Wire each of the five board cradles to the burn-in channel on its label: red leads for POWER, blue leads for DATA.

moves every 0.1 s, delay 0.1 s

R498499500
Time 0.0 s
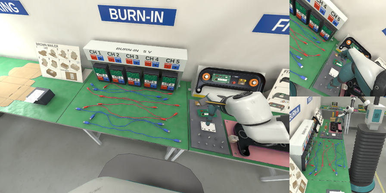C551 R573616320500600500517500599096t515488623i521606624m504606625r487607622l472604602e616514258 E510551

Rm500498500
Ri498500500m500481499r500489501l500498501
Ri496500500m500456485r500458494l502476507
Ri495500500m502446462r502437467l506446496
Rm502461457r503452448l507440467
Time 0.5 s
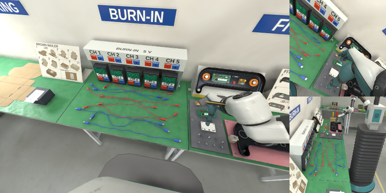C551 R573616320500600500517500599085t515488623i518605624m504570616r487574619l473587608e616514258 E510551

Ri498500500m502484471l505464455
Rl501491467
Rm500499494l500501485
Rm500500495r500500498l500501496
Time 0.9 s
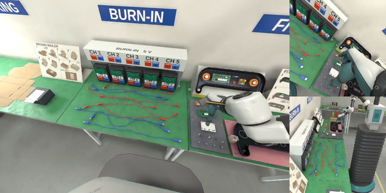C551 R573616320500600500517500599071t515488623i515605624m506543578r490540571l479538564e616514258 E510551

R499501500r500500496l500501497
R499509500r500500498e503513498
R499519501r500500498e503522500
R499527501e503529502
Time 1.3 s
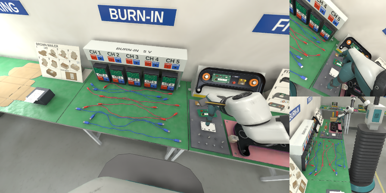C551 R573617320500600500517500599072t515488623i515606624m506543574r490540568l478539560e616516259 E510551

R499527502499500500500e502527503
R499524501e502525501
R498517501e503523497
R498507500e504515493
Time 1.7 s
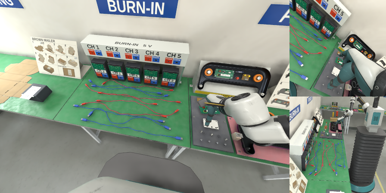C551 R573619319500600499517501599072t515488623i515606624m506543574r490540567l478539559e616516259 E510551

Re503507494
R498497499500500500500
R498499499
hold
